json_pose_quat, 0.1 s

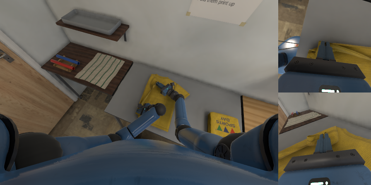R 631 -164 48, 74 65 -17, 66 -75 0, 4. L 382 4 38, 23 57 -79, 93 -37 0, 4. Base. Head 0 60. Camera 97 0 821, 50 0 -87, 0 -100 0
{"right": {"position": [0.631, -0.164, 0.048], "rotation": [0.226, -0.717, -0.268, -0.602], "gripper": 0.004}, "left": {"position": [0.382, 0.004, 0.038], "rotation": [0.183, -0.783, -0.529, -0.272], "gripper": 0.004}, "base": [0.000, 0.000, 0.000], "head": [0.000, 1.047]}

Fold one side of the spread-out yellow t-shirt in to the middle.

{"right": {"position": [0.631, -0.165, 0.047], "rotation": [0.225, -0.718, -0.267, -0.602], "gripper": 0.019}, "left": {"position": [0.381, 0.004, 0.038], "rotation": [0.184, -0.781, -0.532, -0.271], "gripper": 0.007}}
